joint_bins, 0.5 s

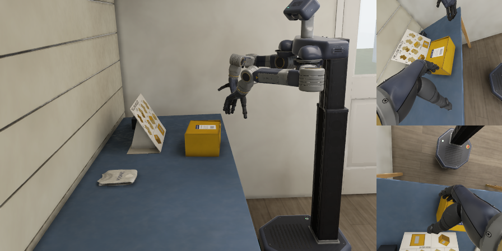R joints 55 86 -83 116 -104 98 89, 432 -254 260, 67 -39 -64, -56 31 -77, 91, tips 15 -6 124, 21 100 126, 4 99 125, -13 99 122, -27 97 106. L joints 72 94 -89 116 105 -54 -20, 401 173 263, 0 0 -100, -51 86 0, 96, tips 15 10 124, 21 -104 125, 3 -105 125, -13 -104 121, -28 -103 103. Torso joints 639. Base. Camera 591 1900 728, 3 -96 -29, -100 -2 -4

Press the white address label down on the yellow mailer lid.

done
